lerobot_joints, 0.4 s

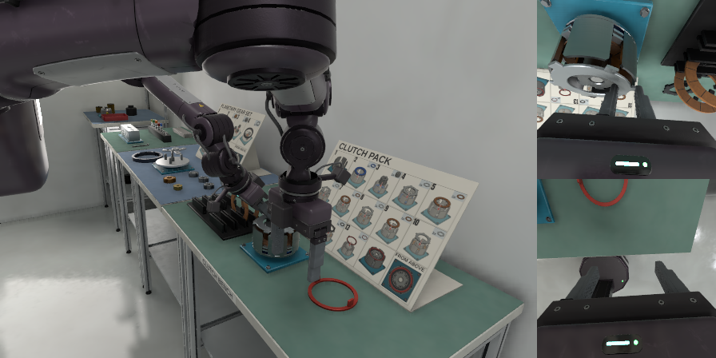R joints 104 50 -116 103 -74 5 -41, 476 -253 162, 0 0 -100, 4 -100 0, 88. L joints 88 17 -117 87 -47 -39 -25, 612 44 101, 65 1 -76, 0 100 1, 25. Torso joints 862. Base. Camera 141 -664 495, 52 78 -33, 84 -54 3
{"right_j1.pos": 104.4, "right_j2.pos": 50.2, "right_j3.pos": -115.8, "right_j4.pos": 103.0, "right_j5.pos": -73.6, "right_j6.pos": 5.4, "right_j7.pos": -40.8, "right_grip.pos": 80, "left_j1.pos": 88.4, "left_j2.pos": 17.1, "left_j3.pos": -116.9, "left_j4.pos": 87.3, "left_j5.pos": -46.7, "left_j6.pos": -38.6, "left_j7.pos": -25.3, "left_grip.pos": 23, "t1.pos": 862.5, "forward.pos": 0.0, "left.pos": 0.0, "turn_left.pos": 0.0}

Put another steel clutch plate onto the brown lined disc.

{"right_j1.pos": 104.4, "right_j2.pos": 50.2, "right_j3.pos": -115.8, "right_j4.pos": 103.0, "right_j5.pos": -73.6, "right_j6.pos": 5.4, "right_j7.pos": -40.8, "right_grip.pos": 80, "left_j1.pos": 88.3, "left_j2.pos": 17.4, "left_j3.pos": -117.1, "left_j4.pos": 87.5, "left_j5.pos": -46.3, "left_j6.pos": -38.6, "left_j7.pos": -25.4, "left_grip.pos": 1, "t1.pos": 862.5, "forward.pos": 0.1, "left.pos": 0.0, "turn_left.pos": 0.0}
